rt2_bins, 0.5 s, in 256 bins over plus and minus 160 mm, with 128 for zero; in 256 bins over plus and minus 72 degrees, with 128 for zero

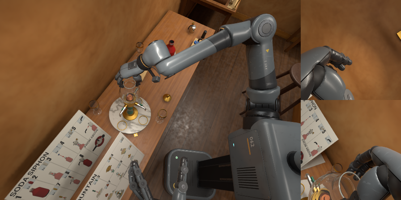R 606 -289 388, 0 0 -100, 99 12 0, 48, tips 17 13 124, 26 77 125, 6 78 125, -14 43 56. L 477 54 617, 20 -98 7, -98 -20 -2, 96, tips 17 13 122, 29 -106 123, 6 -107 125, -18 -107 121. Base. Camera 537 85 1012, -5 -44 -90, -99 -10 10

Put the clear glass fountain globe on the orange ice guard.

0 128 128 125 128 128 128 166 128 128 128 128 128 128 128 128 128 128 128 128 128 128 128 128 128 128 0 128 128 128 128 128 128 128 128 128 128 128 128 128 128 128
